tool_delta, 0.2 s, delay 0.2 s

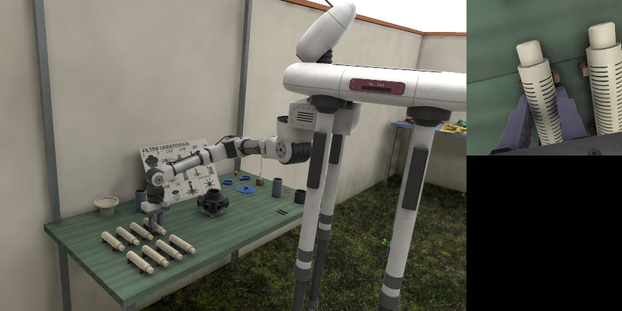R -279 724 1346, 0 100 0, -69 0 -72, 26. Base. Camera 744, 2 28 96, 100 -6 0

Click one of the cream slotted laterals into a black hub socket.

R487463461500500504490 B500500500
